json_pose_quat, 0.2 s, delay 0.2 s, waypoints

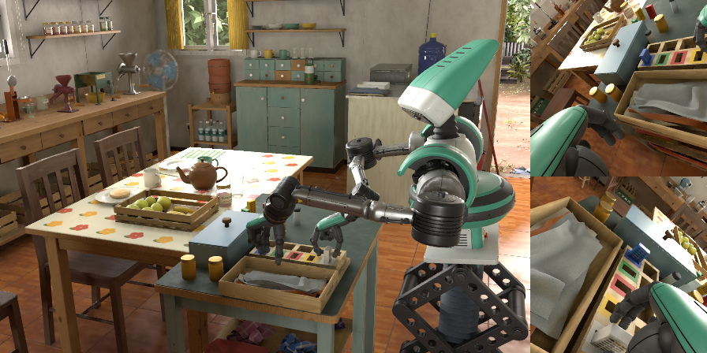R 359 97 876, 2 -1 -100, 100 -2 2, 31, tips 15 24 124, 23 70 125, 7 70 125, -10 40 66, -21 38 59. L 412 417 1003, 0 -1 -100, -78 63 0, 57, tips 15 -11 124, 24 -83 125, 6 -83 125, -10 -40 66, -22 -39 59. Base. Camera -70 1591 1594, 37 -88 -29, -92 -38 -2
{"right": {"position": [0.359, 0.097, 0.876], "rotation": [0.011, 0.713, 0.701, 0.006], "gripper": 0.031, "thumb": [0.015, 0.024, 0.124], "index": [0.023, 0.070, 0.125], "middle": [0.007, 0.070, 0.125], "ring": [-0.010, 0.040, 0.066], "little": [-0.021, 0.038, 0.059]}, "left": {"position": [0.412, 0.417, 1.003], "rotation": [0.004, 0.429, -0.903, 0.003], "gripper": 0.057, "thumb": [0.015, -0.011, 0.124], "index": [0.024, -0.083, 0.125], "middle": [0.006, -0.083, 0.125], "ring": [-0.010, -0.040, 0.066], "little": [-0.022, -0.039, 0.059]}, "base": [0.000, 0.000, 0.000]}

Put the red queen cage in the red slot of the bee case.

{"right": {"position": [0.361, 0.093, 0.913], "gripper": 0.034, "thumb": [0.015, 0.022, 0.124], "little": [-0.021, 0.039, 0.059]}, "left": {"gripper": 0.056, "thumb": [0.015, -0.012, 0.124], "ring": [-0.010, -0.041, 0.066], "little": [-0.021, -0.039, 0.058]}, "base": [0.000, -0.001, 0.000]}
